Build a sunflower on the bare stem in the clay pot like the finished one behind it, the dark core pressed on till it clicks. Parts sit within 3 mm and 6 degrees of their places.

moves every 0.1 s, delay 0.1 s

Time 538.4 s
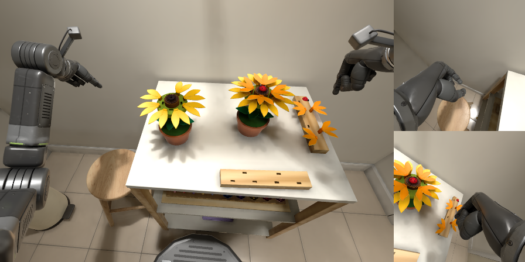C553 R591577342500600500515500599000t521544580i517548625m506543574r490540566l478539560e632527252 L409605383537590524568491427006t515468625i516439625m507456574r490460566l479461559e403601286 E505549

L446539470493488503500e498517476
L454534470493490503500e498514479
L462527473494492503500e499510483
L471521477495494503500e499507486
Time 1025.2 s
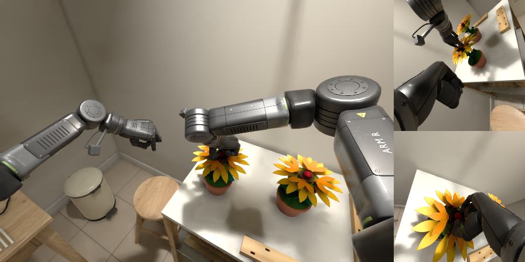C540 R523618361503600503583496556013t518527606i517567607m506543574r490540566l479539560e573547327 L464613365519595526402521497000t521456580i518453624m506456574r490460566l478461560e401572284 E484539

R500491499
R500489499e500491499
R500484499
R499481498
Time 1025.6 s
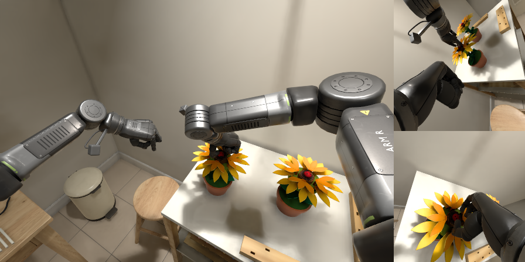C540 R523615361503600503583496556013t518527606i517567607m506543574r490540566l479539560e574545327 L464613365519595526402521497000t521456580i518453624m506456574r490460566l478461560e401572284 E484539

R499477498e499485498
R500476499e497479497
R500478499e499479496
R500484498
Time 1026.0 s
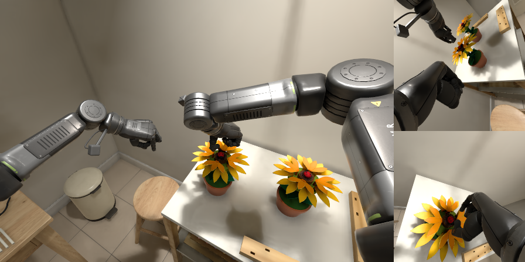C540 R523606361503600503583496556013t518527606i517567607m506543574r490540566l479539560e574539326 L464613365519595526402521497000t521456580i518453624m506456574r490460566l478461560e401572284 E484539

R500490498
hold
hold
hold
hold
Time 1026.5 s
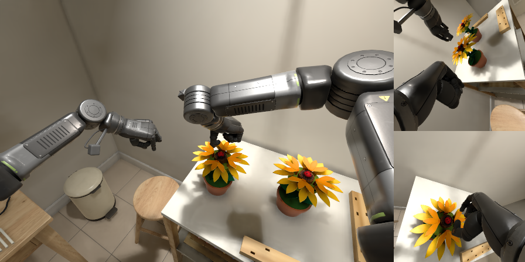C540 R523603361503600503583496556013t518527606i517567607m506543574r490540566l479539560e574535325 L464612365519595526402521497000t521456580i518453624m506456574r490460566l478461560e401572284 E484539

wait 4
R506491499500494499500t499494500i499506500
R513482499499488499500t497489502i498511500
R520477498499484499500t497487507i498515508
R524477496499483499500t498488508i499509507
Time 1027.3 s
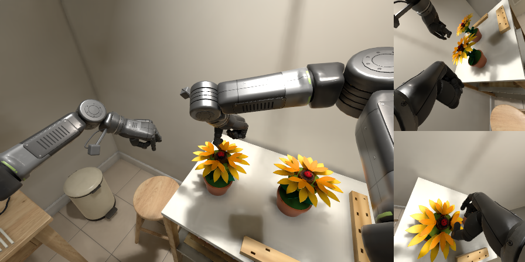C540 R527599361503600502576496564025t516519608i516575608m506543574r490540566l479539560e578534323 L464613365519595526402521497000t521456580i518453624m506456574r490460566l478461560e402572283 E484539

R526478494499483499500t499493506i500507506
R526479494498482499500
R526481493498482499500t500499501
R527482493499482500500i499501501
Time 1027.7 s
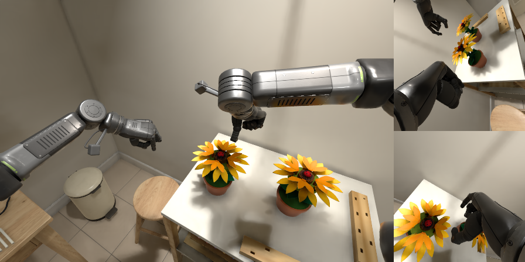C540 R537590359504600501558497581039t514510615i516584616m506543574r490540566l479539560e593531316 L464612365519595526402521497000t521456580i518453624m506456574r490460566l478461560e401572284 E484539

R529483492499482501500
R530485492499482501500e541508466
R530488492499482501500
R530490491499483502500
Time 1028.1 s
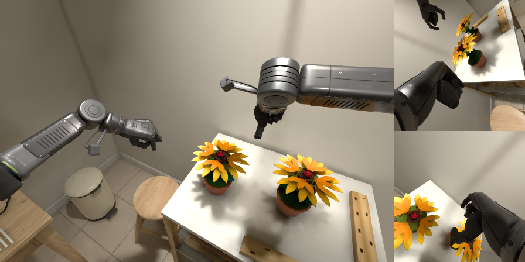C540 R549584356503600501536498593039t515510615i515585617m506543574r490540566l479539560e610534304 L464613365519595526402521497000t521456580i518453624m506456574r490460566l478461560e401572284 E484539

R527494492500484502500
R522497493500487502500
R513499496500492501500
hold
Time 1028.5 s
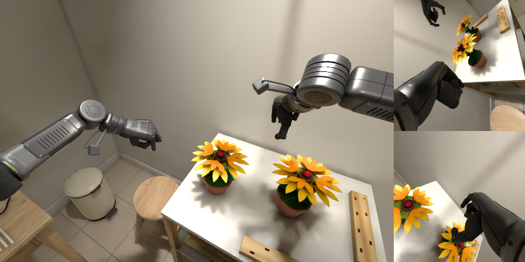C540 R559583354500600500516500599039t515510615i515585617m506543574r490540566l479539560e622542290 L464613365519595526402521497000t521456580i518453624m506456574r490460566l478461560e401572284 E484539

hold
hold
hold
hold
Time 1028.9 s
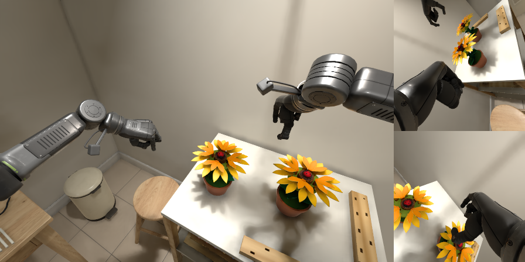C540 R560583354500600500515500599039t515510615i515585617m506543574r490540566l479539560e624543288 L464613365519595526402521497000t521456580i518453624m506456574r490460566l478461560e401572284 E484539

hold
hold
hold
hold
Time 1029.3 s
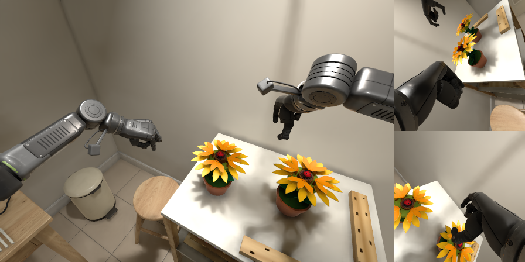C540 R560583354500600500515500599039t515510615i515585617m506543574r490540566l479539560e624543288 L464613365519595526402521497000t521456580i518453624m506456574r490460566l478461560e401572284 E484539

hold
hold
hold
hold
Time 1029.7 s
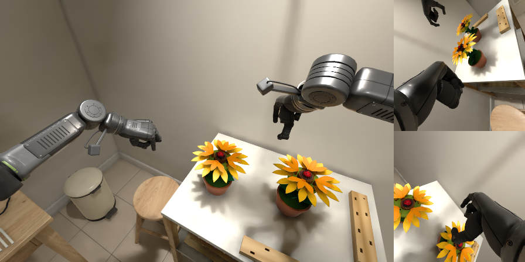C540 R560583354500600500515500599039t515510615i515585617m506543574r490540566l479539560e624543288 L464613365519595526402521497000t521456580i518453624m506456574r490460566l478461560e401572284 E484539

hold
hold
hold
hold
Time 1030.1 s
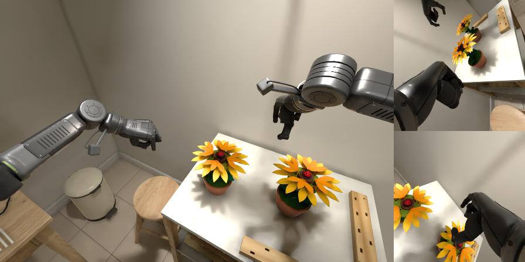C540 R560583354500600500515500599039t515510615i515585617m506543574r490540566l479539560e624543288 L464613365519595526402521497000t521456580i518453624m506456574r490460566l478461560e401572284 E484539

done
